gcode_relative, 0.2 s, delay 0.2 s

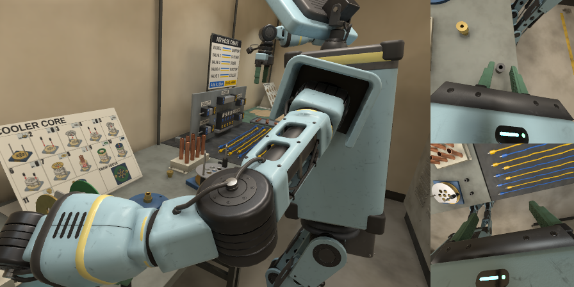R 339 -369 406, 0 0 -100, 0 -100 0, 110. L 296 551 63, -17 -64 -74, -97 26 0, 34. Base. Camera -26 836 493, 41 -85 -32, -89 -46 9

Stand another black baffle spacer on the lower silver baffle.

T2 G91 G1 X-1.3 Y-6.9 Z-19.6
